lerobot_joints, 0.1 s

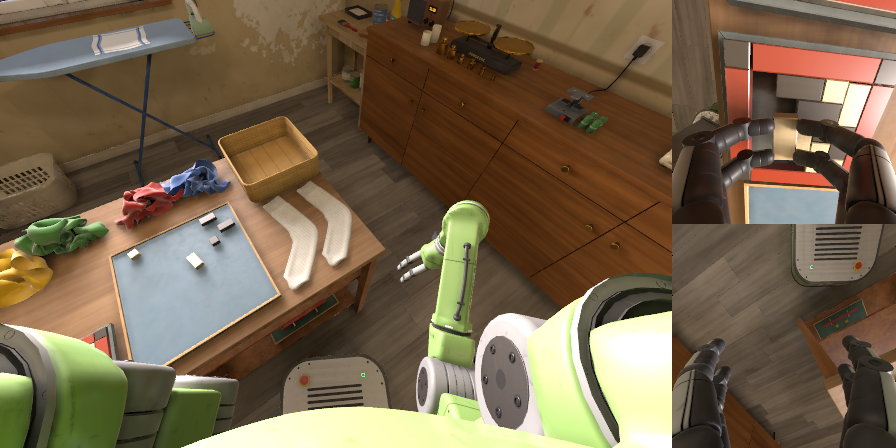R joints 17 -39 64 89 65 -154 -42, 359 -284 72, 0 0 -100, 0 100 0, 126, tips 18 -74 147, 18 74 147, -18 74 147, -18 -74 147. L joints 83 -4 49 65 125 143 -105, 135 625 51, 1 -1 -100, 83 55 1, 20, tips 18 19 130, 18 -17 130, -18 -18 130, -18 18 130. Torso joints 687. Base. Camera 101 -3 741, 55 -4 -84, -8 -100 0
{"right_j1.pos": 17.5, "right_j2.pos": -38.7, "right_j3.pos": 64.4, "right_j4.pos": 89.3, "right_j5.pos": 65.1, "right_j6.pos": -153.8, "right_j7.pos": -42.4, "right_grip.pos": 100, "right_thumb_x.pos": 18.4, "right_thumb_y.pos": -73.8, "right_thumb_z.pos": 146.7, "right_index_x.pos": 18.4, "right_index_y.pos": 73.7, "right_index_z.pos": 146.7, "right_middle_x.pos": -18.4, "right_middle_y.pos": 73.7, "right_middle_z.pos": 146.7, "right_ring_x.pos": -18.4, "right_ring_y.pos": -73.7, "right_ring_z.pos": 146.7, "left_j1.pos": 83.1, "left_j2.pos": -4.0, "left_j3.pos": 48.7, "left_j4.pos": 65.4, "left_j5.pos": 124.7, "left_j6.pos": 142.8, "left_j7.pos": -105.2, "left_grip.pos": 16, "left_thumb_x.pos": 18.4, "left_thumb_y.pos": 19.2, "left_thumb_z.pos": 130.0, "left_index_x.pos": 18.4, "left_index_y.pos": -17.0, "left_index_z.pos": 129.9, "left_middle_x.pos": -18.4, "left_middle_y.pos": -17.7, "left_middle_z.pos": 129.7, "left_ring_x.pos": -18.4, "left_ring_y.pos": 17.7, "left_ring_z.pos": 130.3, "t1.pos": 687.5, "forward.pos": 0.0, "left.pos": 0.0, "turn_left.pos": 0.0}

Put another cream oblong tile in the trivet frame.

{"right_j1.pos": 17.5, "right_j2.pos": -38.7, "right_j3.pos": 64.4, "right_j4.pos": 89.3, "right_j5.pos": 65.1, "right_j6.pos": -153.8, "right_j7.pos": -42.4, "right_grip.pos": 100, "right_thumb_x.pos": 18.4, "right_thumb_y.pos": -73.8, "right_thumb_z.pos": 146.7, "right_index_x.pos": 18.4, "right_index_y.pos": 73.6, "right_index_z.pos": 146.7, "right_middle_x.pos": -18.4, "right_middle_y.pos": 73.6, "right_middle_z.pos": 146.7, "right_ring_x.pos": -18.4, "right_ring_y.pos": -73.6, "right_ring_z.pos": 146.7, "left_j1.pos": 83.9, "left_j2.pos": -3.5, "left_j3.pos": 49.0, "left_j4.pos": 64.3, "left_j5.pos": 124.8, "left_j6.pos": 141.7, "left_j7.pos": -108.9, "left_grip.pos": 4, "left_thumb_x.pos": 18.4, "left_thumb_y.pos": 15.1, "left_thumb_z.pos": 127.8, "left_index_x.pos": 18.4, "left_index_y.pos": -8.9, "left_index_z.pos": 126.0, "left_middle_x.pos": -18.4, "left_middle_y.pos": -10.4, "left_middle_z.pos": 126.4, "left_ring_x.pos": -18.4, "left_ring_y.pos": 9.0, "left_ring_z.pos": 125.9, "t1.pos": 687.5, "forward.pos": -0.1, "left.pos": 0.0, "turn_left.pos": 0.0}
